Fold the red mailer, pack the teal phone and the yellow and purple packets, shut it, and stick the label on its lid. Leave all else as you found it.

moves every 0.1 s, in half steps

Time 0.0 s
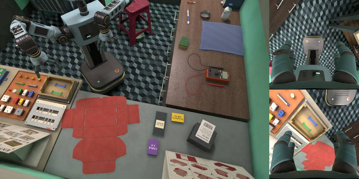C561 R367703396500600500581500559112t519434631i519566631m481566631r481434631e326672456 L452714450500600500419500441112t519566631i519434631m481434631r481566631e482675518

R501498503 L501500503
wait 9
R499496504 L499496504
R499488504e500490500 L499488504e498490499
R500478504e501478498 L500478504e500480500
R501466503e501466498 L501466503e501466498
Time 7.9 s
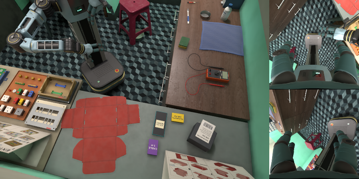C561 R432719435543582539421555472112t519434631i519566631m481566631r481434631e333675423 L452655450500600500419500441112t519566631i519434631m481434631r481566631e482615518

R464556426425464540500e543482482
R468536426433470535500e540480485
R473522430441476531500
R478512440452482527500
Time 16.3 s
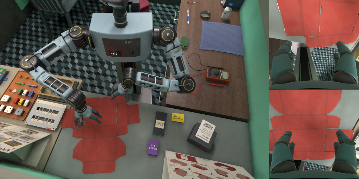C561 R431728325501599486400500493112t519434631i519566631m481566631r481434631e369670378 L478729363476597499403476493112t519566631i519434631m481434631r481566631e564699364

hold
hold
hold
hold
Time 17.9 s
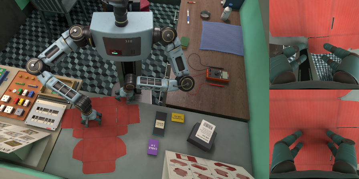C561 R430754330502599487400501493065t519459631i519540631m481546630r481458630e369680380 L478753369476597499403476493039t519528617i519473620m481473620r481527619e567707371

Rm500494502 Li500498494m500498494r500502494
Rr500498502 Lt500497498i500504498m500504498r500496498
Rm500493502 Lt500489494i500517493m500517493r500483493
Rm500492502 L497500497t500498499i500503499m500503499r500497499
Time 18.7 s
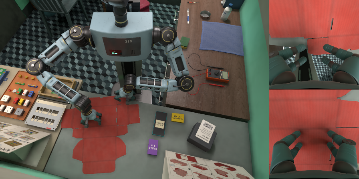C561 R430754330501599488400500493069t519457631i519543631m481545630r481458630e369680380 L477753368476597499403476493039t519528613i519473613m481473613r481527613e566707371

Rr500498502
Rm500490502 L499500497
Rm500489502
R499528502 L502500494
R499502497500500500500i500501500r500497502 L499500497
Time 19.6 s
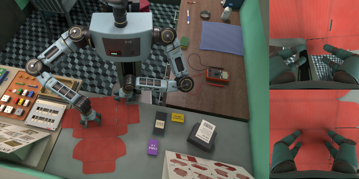C561 R430753330501599489400500493070t519457631i519543631m481540632r481455633e370680380 L477752368476597499403476493041t519528613i519472613m481472613r481528613e566707371

Rm500494500
R503512499496502499500m500496499r500500499 L511500493
R503520497494502500500 L523500485
R515522489494502500500m500497499 L533498476
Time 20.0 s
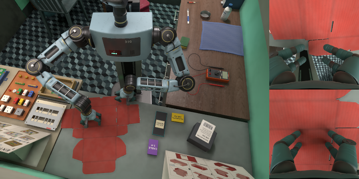C561 R430754330501599487400500493070t519457631i519543631m481540631r481456631e370680380 L478752367476597499403476493041t519528613i519472613m481472613r481528613e567707371

R531520475m500497500 L537498471
R543520460m500496500r500499500 L538500467
R549518454 L536500467
R551518455m500494501r500496501 L536498467
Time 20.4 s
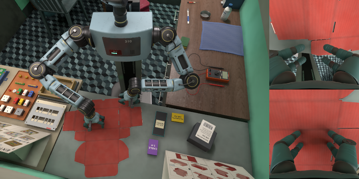C561 R435754326501599487400500493070t519457631i519543631m481545630r481460630e374681375 L484752362476597499403476493041t519528613i519472613m481472613r481528613e573704373

R550518457r500494501 L537498469
R552518458m500492501r500493502 L537498469
R550516459m500491501r500492502 L537498469
R537518469r500491502 L528498476
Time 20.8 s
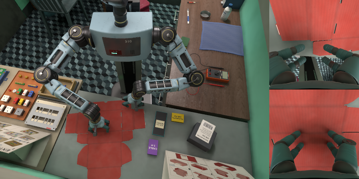C561 R444754318501599487400500493070t519457631i519543631m481545630r481462630e382683369 L491751357476597499403476493041t519528613i519472613m481472613r481528613e578701374

R520518482m500490502r500489502
R507518494496502500500r500488502
Rm500491501r500488501
hold
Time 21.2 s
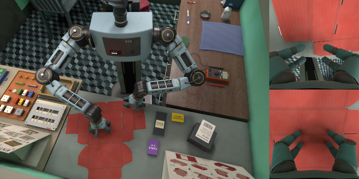C561 R445754317501599487400500493070t519457631i519543631m481543631r481460632e384683367 L492751356476597499403476493041t519528613i519472613m481472613r481528613e580700375

Rr500488500
Rr500488500
Rr500487500
hold
Rm500493501r500486500
Rr500486499 L503502499
Rr500485499 L504504500
Rm500494501
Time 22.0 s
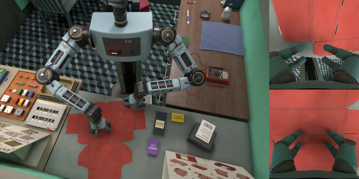C561 R445754317501599487400500493070t519457631i519543631m481543631r481455631e384683367 L493751356476597499403476493041t519528613i519472613m481472613r481528613e580700375

L503502499
hold
Rr500492500
Rr500494500
R507518498r500496500 L499500502
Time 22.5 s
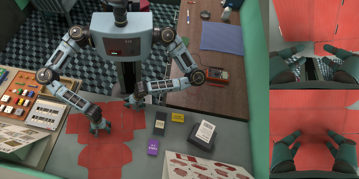C561 R445754317501599486400500494070t519457631i519543631m481543631r481451631e384683367 L493751356476597499403476493041t519528613i519472613m481472613r481528613e580700375

R520518497r500497500 L500502513500502500500
R534518496r500497500 L499502519
R544518495r500497500 L501502515
R542518497r500497500
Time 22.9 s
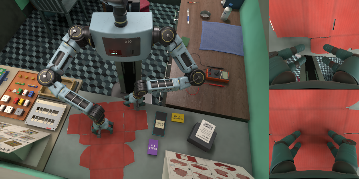C561 R450754316501599486400500494070t519457631i519543631m481547631r481454631e387683365 L492752359476597499403476494041t519528613i519472613m481472613r481528613e580701375

R530518499m500490500r500497500
R515512501m500488501
R500494504r500497501
R485482511m500487501
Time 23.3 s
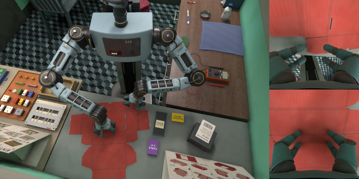C561 R452754316501599486400500494070t519457631i519543631m481543632r481453631e389684364 L493752358476597499403476494041t519528613i519472613m481472613r481528613e580701375

R461482524m500487500r500499501
R448492530m500497499r500503500
R459518525m500506499r500504500
R475532514m500508500
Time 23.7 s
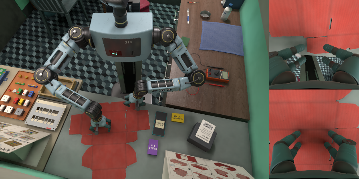C561 R445753320501599485400500494070t519457631i519543631m481538631r481455631e382683369 L493752359476597499403476494041t519528613i519472613m481472613r481528613e580701376

R492528505
R497522503m500506501r500502500
Rm500508501r500503500
Rm500508501
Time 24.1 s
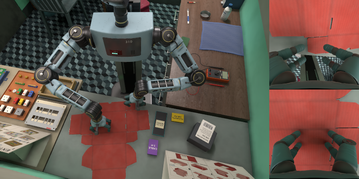C561 R445754320501599486400500494070t519457631i519543631m481539630r481456631e382683369 L493752359476597499403476494041t519528613i519472613m481472613r481528613e580701376

Rm500509501
Rr500503501
Rm500510501
Rm500511501 L496500500
Rm500512501 L493498502
Rr500503501
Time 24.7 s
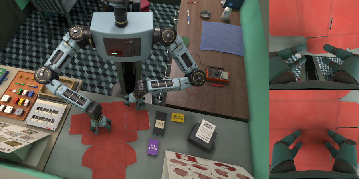C561 R446754320501599486400500494070t519457631i519543631m481539631r481456631e382683369 L493752359476597499403476494041t519528613i519472613m481472613r481528613e580701375

Rm500513501
Rm500514500
hold
R490522503m500515500
L498502499
R495522502m500516500 L501520498
R502522501m500517500r500502501 L501542496
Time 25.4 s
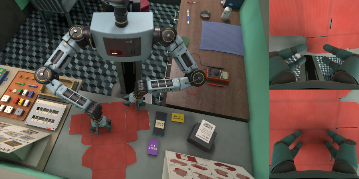C561 R446754320501599486400500494070t519457631i519543631m481540631r481457631e382683369 L493752359476597499403476494041t519528613i519472613m481472613r481528613e580701375

R502522501 L498546495
Rm500516499 L491534496
R496522500r500498501 L478516496
Rr500497501 L468506499
